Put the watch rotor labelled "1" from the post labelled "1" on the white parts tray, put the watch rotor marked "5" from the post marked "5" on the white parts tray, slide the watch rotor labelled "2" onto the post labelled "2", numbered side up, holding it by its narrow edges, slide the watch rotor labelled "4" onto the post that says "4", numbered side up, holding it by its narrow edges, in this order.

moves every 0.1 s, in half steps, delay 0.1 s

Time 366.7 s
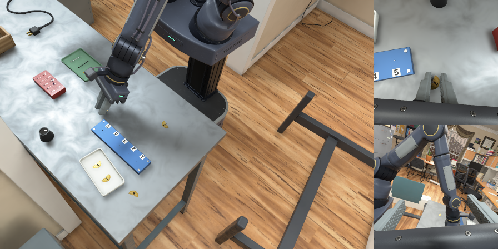C558 R443616450582507444451460423110e435572537 L453695379461588474445500584015e508578425

L508472495500498500500
L515468485500494500500
L529468466500490500500
L542468449500486500500
L557476431500484500500
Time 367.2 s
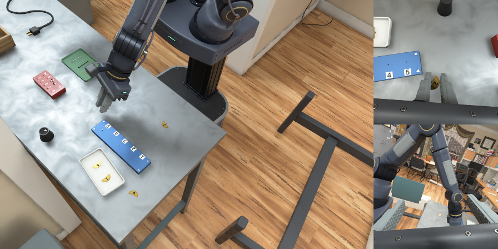C558 R443616450583507444451460423110e435572537 L455688375462588472442500581015e510575429

L566482419500482500500
L572494414500482500500
L570502416500482500500
L562508425498484500500
L551512438498486500500
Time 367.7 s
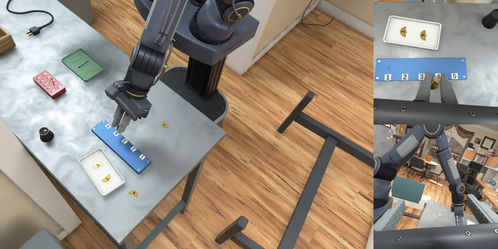C558 R443616450582507444451460423110e435572537 L471685355466588467430500572015e516575422

L535514459500490500500
L524514474500492500500
L513508487
hold
hold
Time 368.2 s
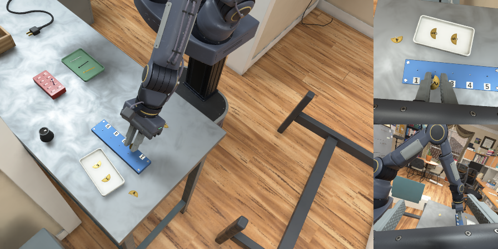C558 R443616450582507444451460423110e435572537 L480688345469588464424500565015e518578415

hold
L496500498
L492502495
L483504489
L481504487
L485506491
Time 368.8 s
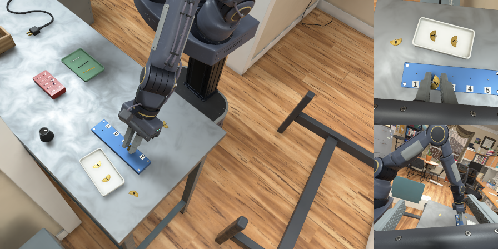C558 R443616450582507444451460423110e435572537 L478689343469588464424500565015e516580415

L494506496
L500506500
L502504500
L502504500
L500502500
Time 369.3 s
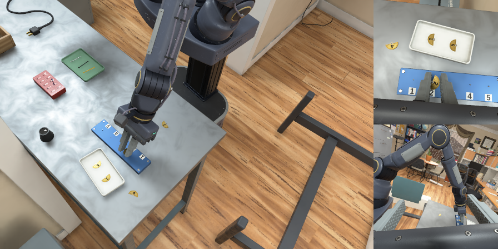C558 R443616450582507444451460423110e435572537 L476691342469588464424500565015e514582414

L500502502
L500502502
hold
L502500502
hold
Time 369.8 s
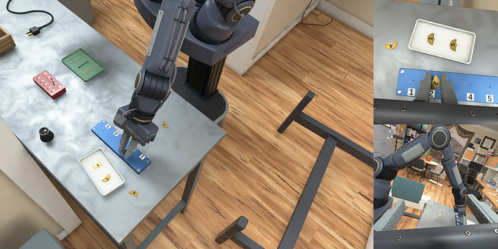C558 R443616450582507444451460423110e435572537 L475692342469588464424500565015e514582413

hold
L502500502
L502502502
hold
L502502502500500500510
L502500502500500500507
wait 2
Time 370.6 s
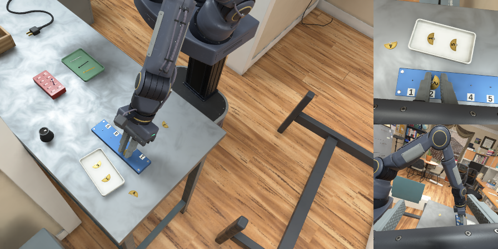C558 R443616450582507444451460423110e435572537 L475692342469588464424500565015e514583413

hold
hold
hold
hold
L502496502
L502492502
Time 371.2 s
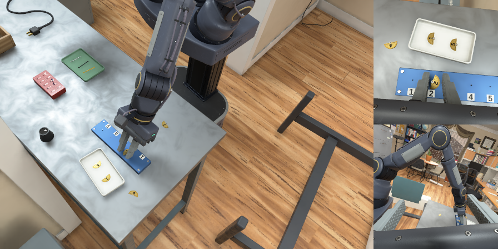C558 R443616450582507444451460423110e435572537 L476692342469588464424500565022e514583413

L500484500
L500478498500500500514
L503474488500506500500
L510474473500514500500e527498480
L514480453500522500500
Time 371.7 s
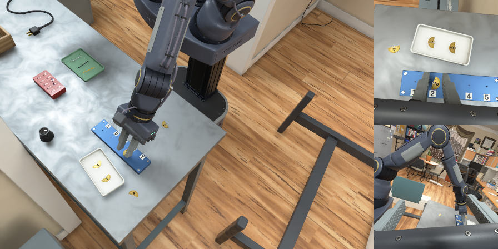C558 R443616450582507444451460423110e435572537 L476688340468588465426500567022e514581414

L517484435498528502500
L518494424498532502500
L522502422498534502500
L521512430500532502500
L519516438500528502500
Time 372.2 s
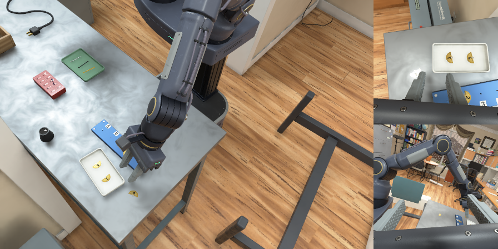C558 R443616450582507444451460423110e435572537 L480686323459588474447500585036e524588401

L511520457498522500500
L506518473498516500500
L503510490
hold
hold
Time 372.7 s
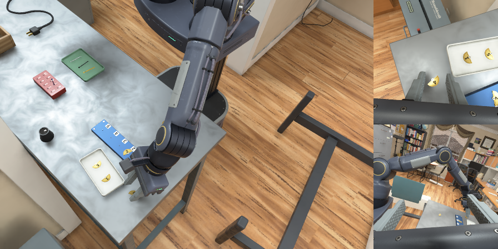C558 R443616450582507444451460423110e435572537 L482690314456588480460500592036e527599391

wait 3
L500498502
hold
hold
L498508502500502500489
L494516500
L496520500500504500500
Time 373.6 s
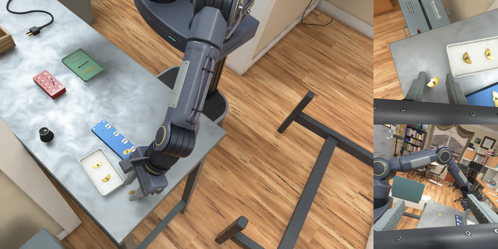C558 R443616450582507444451460423110e435572537 L482692314456588481460500592036e527599391

L498516500
L500510500
L500508502
hold
L502502502
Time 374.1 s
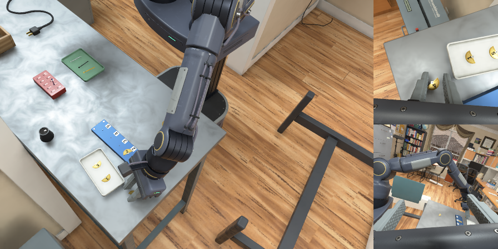C558 R443616450582507444451460423110e435572537 L481695314455587481461500592025e526602389

hold
L500500502
hold
hold
L500500502500500500486
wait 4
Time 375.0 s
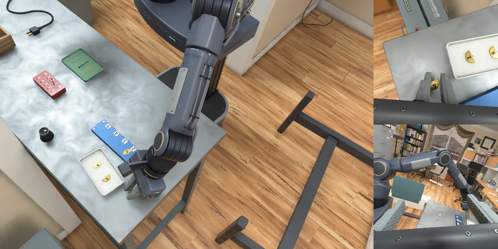C558 R443616450582507444451460423110e435572537 L481695314455587481461500592015e526602389

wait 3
L502496502
L502490502
L502482502
L500474504
L497470510500496500500
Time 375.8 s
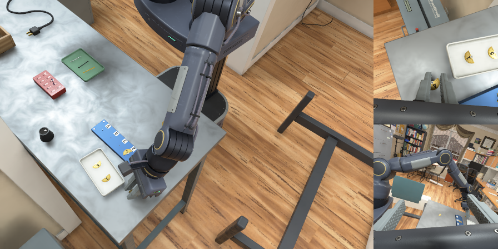C558 R443616450582507444451460423110e435572537 L481694314455588481461500592015e526601389

L492466521500494500500
L485464543498490500500
L479466564498484500500
L469472587500480500500
L464482601502478500500
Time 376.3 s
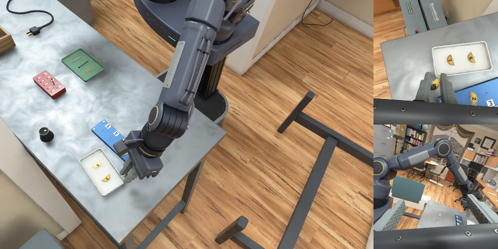C558 R443616450583507444451460423110e435572537 L477686324457587476453501588015e525591397

L460494607500478500500
L462502603500478500500
L467508591500482500500
L474514578500484500500
L482516556500488500500
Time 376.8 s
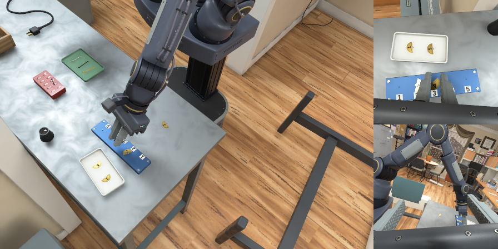C558 R443616450583507444451460423110e435572537 L468685349462587469438501578015e519579414

L487516537502492500500
L493510519502496500500
hold
hold
hold
hold
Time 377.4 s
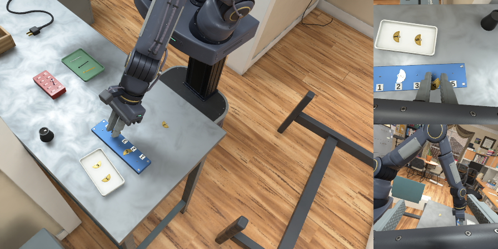C558 R443616450582507444451460423110e435572537 L465688356464587468433500575015e514578419

L492500497
L483502491
L481506491
L487510493
L496510498
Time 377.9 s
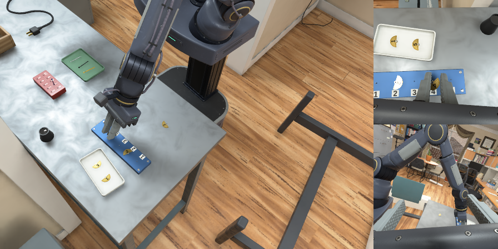C558 R443616450582507444451460423110e435572537 L462689354464587468433500575015e512580419

L500506500
L502502502
L502502502
L502502500
L500502500
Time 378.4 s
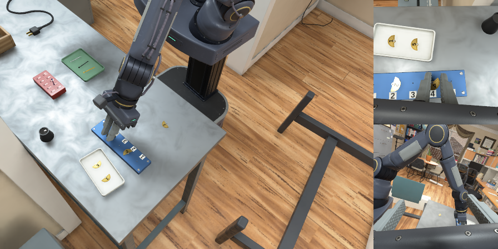C558 R443616450582507444451460423110e435572537 L462691354464587468433500575015e511581418

hold
hold
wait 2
L502500502
L502502502
L502504502
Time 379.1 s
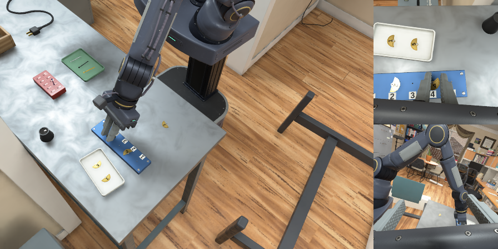C558 R443616450582507444451460423110e435572537 L462691354464587468433500575015e511581417

L502502502500500500510
L502500502500500500507
hold
hold
hold
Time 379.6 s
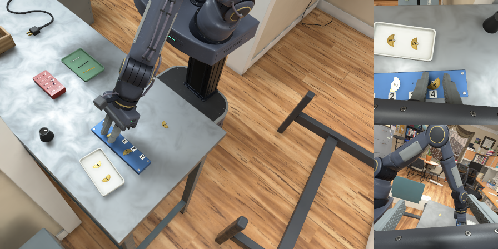C558 R443616450582507444451460423110e435572537 L462692354464587468433500575022e511581417

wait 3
L502496500
L502490500
L500482500
L500476502500500500540
L502470502500500500540
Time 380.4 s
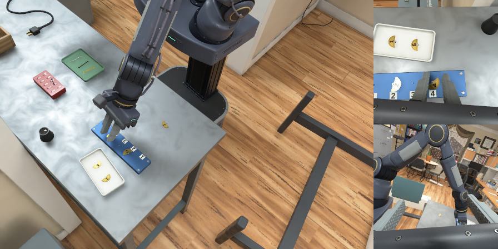C558 R443616450582507444451460423110e435572537 L462690354464587468433500575022e511581418

L506464504500500500540
L511456509500500502540
L519448519500500500540
L530444526500500500540
L535448531500500500540
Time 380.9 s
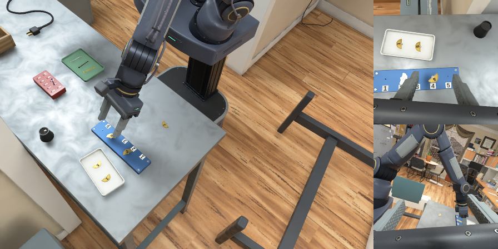C558 R443616450583507444451460423110e435572537 L464679356464587468433500575066e514575425

L537460531500500500536
L530472526
L517484515
L506494506
hold
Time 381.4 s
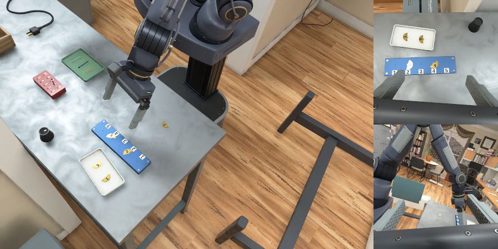C558 R443616450583507444451460423110e435572537 L471671362464587467433500575110e522568432

hold
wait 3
L504498500
hold
hold
hold
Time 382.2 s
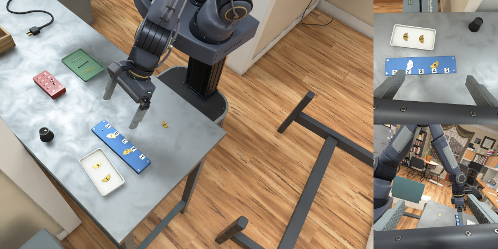C558 R443616450582507444451460423110e435572537 L471671362464587468433500575110e522568432

hold
hold
hold
hold
hold
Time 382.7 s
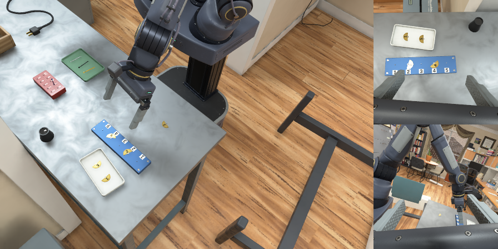C558 R443616450582507444451460423110e435572537 L471671362464587468433500575110e522568432

hold
hold
hold
hold
hold
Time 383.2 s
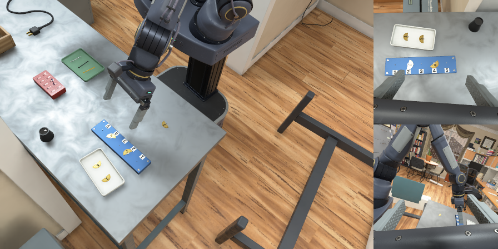C558 R443616450582507444451460423110e435572537 L471671362464587468433500575110e522568432

done
